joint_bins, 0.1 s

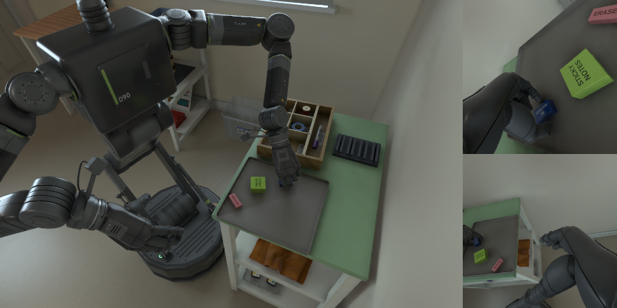R joints 33 64 -26 125 -99 65 -114, 396 -181 1030, -18 69 -70, 97 -1 -26, 96, tips 15 -12 123, 21 106 124, 4 106 125, -13 107 122, -28 104 102. L joints 80 54 -113 106 34 -34 37, 478 216 822, 18 19 -97, -73 69 0, 23, tips 15 -20 124, 15 -74 125, 6 -43 74, -10 -40 66, -21 -39 59. Torso joints 329. Base. Camera 739 -277 1565, -48 46 -74, 73 68 -5

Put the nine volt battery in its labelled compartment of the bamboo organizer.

128 128 128 128 128 128 128 255 128 128 128 128 128 128 128 128 128 128 128 128 128 128 128 128 128 128 128 128 128 128 45 128 126 128 128 130 128 128 128 128 128 128 128 128 128 128 128 128 128 128
